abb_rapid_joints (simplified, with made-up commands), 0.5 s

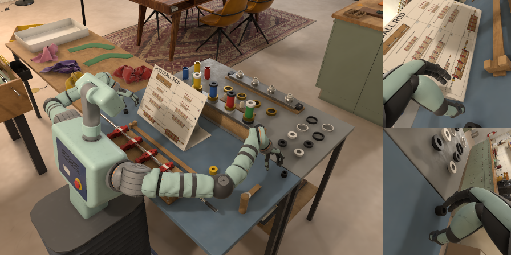R joints 71 62 -44 67 74 -92 53, 664 -447 56, -14 -30 -94, 97 -24 -7, 51, tips 13 8 105, 20 71 105, 5 71 105. L joints 9 73 15 112 118 -75 -8, 463 363 68, 16 -10 -98, -67 72 -18, 51, tips 12 -8 104, 20 -71 105, 5 -72 105. Torso joints 189. Base. Camera -278 -907 1089, 53 56 -64, 73 -69 0
T_ROB_R: MoveAbsJ [71.3,61.9,-44.1,67.4,74.0,-92.0,52.9], v10, fine, tool0;
T_ROB_R: g_MoveTo 51.0;
T_ROB_R: Set_thumb [12.9,7.6,104.5];
T_ROB_R: Set_index [20.0,71.3,105.4];
T_ROB_R: Set_middle [5.3,71.2,105.2];
T_ROB_L: MoveAbsJ [9.0,73.0,15.2,112.5,118.3,-75.1,-7.9], v10, fine, tool0;
T_ROB_L: g_MoveTo 51.5;
T_ROB_L: Set_thumb [12.3,-7.5,104.5];
T_ROB_L: Set_index [19.8,-71.4,105.3];
T_ROB_L: Set_middle [5.0,-71.9,105.0];
Set_torso [188.7];
Set_base [0.0,0.0,0.0];

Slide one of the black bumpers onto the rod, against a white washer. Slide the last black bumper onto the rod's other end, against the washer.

T_ROB_R: MoveAbsJ [77.6,51.7,-52.0,47.0,55.1,-82.2,43.6], v200, fine, tool0;
T_ROB_R: g_MoveTo 51.4;
T_ROB_R: Set_thumb [12.2,7.1,104.5];
T_ROB_L: MoveAbsJ [4.4,67.0,21.3,114.9,114.6,-78.7,-29.7], v60, fine, tool0;
T_ROB_L: g_MoveTo 51.6;
T_ROB_L: Set_thumb [12.4,-7.2,104.5];
T_ROB_L: Set_index [19.6,-71.8,105.1];
T_ROB_L: Set_middle [5.1,-71.7,105.0];
Set_base [0.0,-0.1,0.0];
